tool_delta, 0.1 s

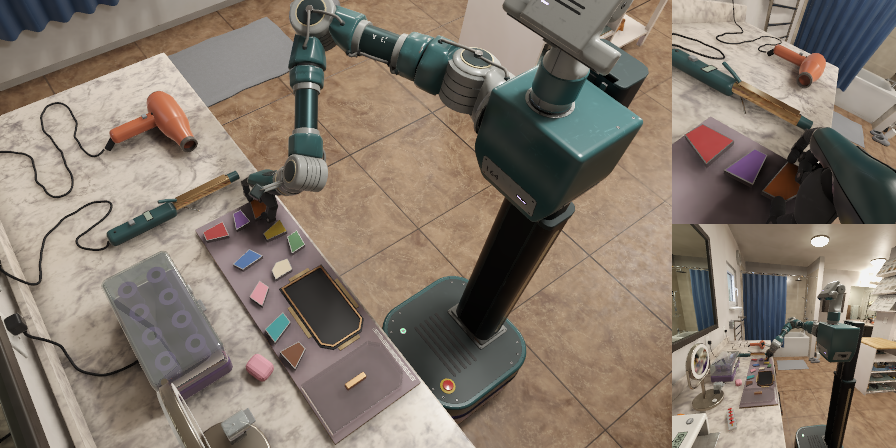R -169 1033 747, -22 96 -17, -62 -1 78, 27, tips 16 18 107, 16 77 108, 6 43 69, -10 40 62, -21 40 56. Base. Camera 1047, 1 82 57, 100 -1 0

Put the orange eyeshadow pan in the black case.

R500500500500500500485t500514495i502486495m500500497r500500497l500500498 B500500500
